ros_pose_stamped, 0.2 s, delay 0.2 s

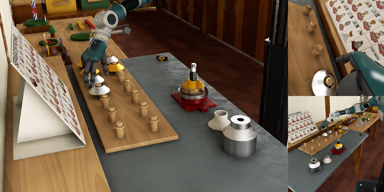R 635 -389 86, 3 1 -100, 96 29 3, 96, tips 15 -13 123, 24 106 124, 6 106 125, -10 41 66, -21 39 60. Base. Camera 1468 656 615, -65 -63 -42, -68 73 -4
pose: {position: {x: 0.6349, y: -0.3888, z: 0.0858}, orientation: {x: 0.596, y: 0.803, z: 0.011, w: 0.008}}
gripper: {position: 0.0960}
thumb: {thumb_x: 0.0152, thumb_y: -0.0126, thumb_z: 0.1229}
index: {index_x: 0.0241, index_y: 0.1060, index_z: 0.1242}
middle: {middle_x: 0.0060, middle_y: 0.1060, middle_z: 0.1252}
ring: {ring_x: -0.0097, ring_y: 0.0405, ring_z: 0.0656}
little: {little_x: -0.0214, little_y: 0.0388, little_z: 0.0597}
base: {forward: 0.0000, left: 0.0000, turn_left: 0.000}

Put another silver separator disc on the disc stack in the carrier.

pose: {position: {x: 0.6342, y: -0.3897, z: 0.0795}, orientation: {x: 0.593, y: 0.805, z: 0.008, w: 0.011}}
thumb: {thumb_x: 0.0153, thumb_y: -0.0130, thumb_z: 0.1230}
index: {index_x: 0.0242, index_y: 0.1061, index_z: 0.1242}
middle: {middle_x: 0.0060, middle_y: 0.1062, middle_z: 0.1252}
little: {little_x: -0.0212, little_y: 0.0388, little_z: 0.0598}
base: {forward: 0.0001, left: 0.0001, turn_left: 0.000}
